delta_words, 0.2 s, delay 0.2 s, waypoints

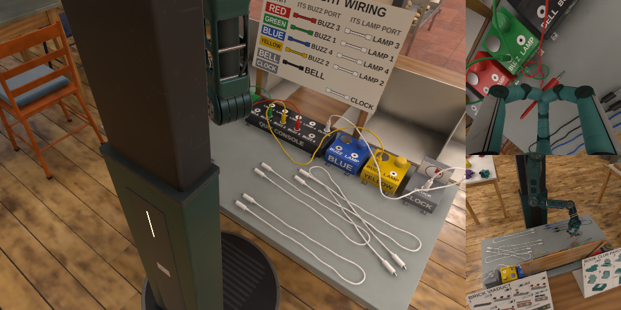R -54 679 946, 17 97 18, -44 24 -87, 0, tips 0 -10 137, 5 3 134, -9 5 137. Base. Camera 781, 0 70 71, 100 -1 0

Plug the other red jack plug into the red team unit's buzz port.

R left 32 up 40 away 103 tipaway 19 cw 10 tipleft 12 close 1t500514489i488493489m518490484 B500500500
